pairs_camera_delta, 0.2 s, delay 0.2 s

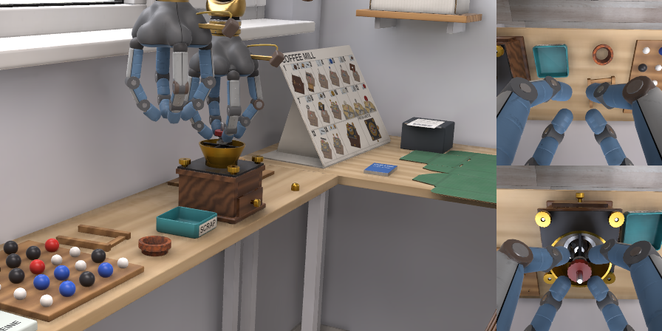R -49 -69 1586, -3 97 22, -95 4 -32, 38, tips 0 -29 179, 29 0 179, 0 29 179, -29 0 179. L -130 -92 1381, -4 97 23, 32 23 -92, 31, tips 0 25 178, 25 0 178, 0 -25 179, -25 0 179. Camera 461, 4 -97 -23

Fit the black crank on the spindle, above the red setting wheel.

R: position x=+1 y=-25 z=-5 grip=-1 thumb thumb_x=+0 thumb_y=+0 thumb_z=+0 index index_x=+1 index_y=+0 index_z=+0 middle middle_x=+0 middle_y=+0 middle_z=+0 ring ring_x=+0 ring_y=+0 ring_z=+0 | L: position x=+0 y=+0 z=+0 grip=+1 index index_x=+0 index_y=+0 index_z=+0 middle middle_x=+0 middle_y=+0 middle_z=+0 ring ring_x=+0 ring_y=+0 ring_z=+0
